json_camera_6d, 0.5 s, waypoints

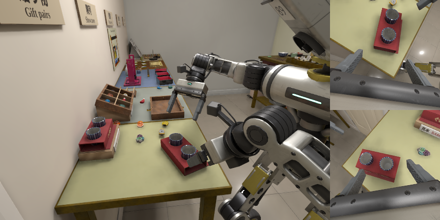R 61 11 635, -37 92 -14, -80 -24 55, 100. L 117 121 469, -26 44 86, 89 -23 39, 103. Base. Camera 1248, -3 -90 -44
{"right": {"position": [0.061, 0.011, 0.635], "rotation": [-0.468, -0.316, -0.825, -0.802, -0.239, 0.547], "gripper": 0.100}, "left": {"position": [0.117, 0.121, 0.469], "rotation": [-0.366, -0.867, 0.339, 0.893, -0.226, 0.389], "gripper": 0.103}, "base": [0.000, 0.000, 0.000]}

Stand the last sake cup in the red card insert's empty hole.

{"right": {"position": [0.065, -0.005, 0.634], "rotation": [-0.472, -0.315, -0.823, -0.800, -0.240, 0.550], "gripper": 0.100}, "left": {"position": [0.116, 0.122, 0.469], "rotation": [-0.368, -0.864, 0.344, 0.893, -0.225, 0.389], "gripper": 0.103}, "base": [0.000, 0.000, 0.000]}
